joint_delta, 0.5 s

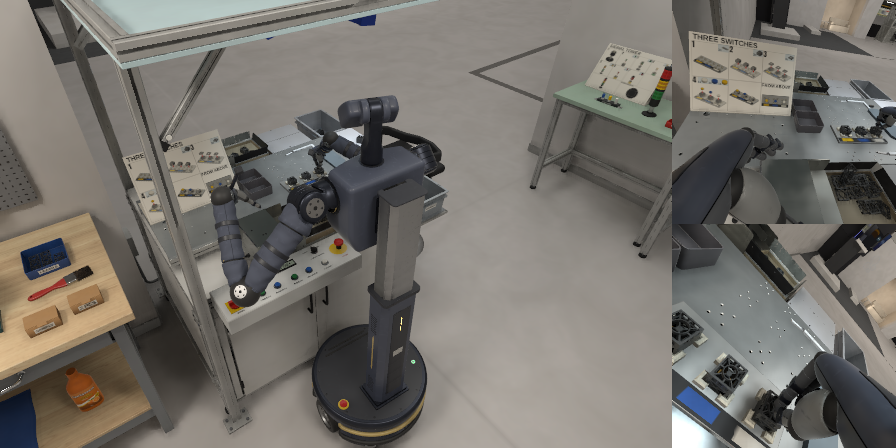R joints 47 17 -36 74 18 -72 20, 691 -171 179, 4 -11 -99, 99 11 3, 0, tips 13 41 124, 17 52 126, 7 43 72, -10 40 64, -21 39 58. L joints -18 50 43 135 85 -79 50, 378 308 362, 9 -70 -71, -97 -21 9, 96, tips 15 12 123, 21 -106 124, 4 -106 125, -13 -107 122, -28 -104 102. Torso joints 767. Base. Camera -937 742 1350, 66 -41 -64, -54 -84 -2

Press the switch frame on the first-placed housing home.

R491494496466497530496500t502507498i502491497m500500494r500500496l501500496 L509512483494495507508500t500500500 T499 B500500500
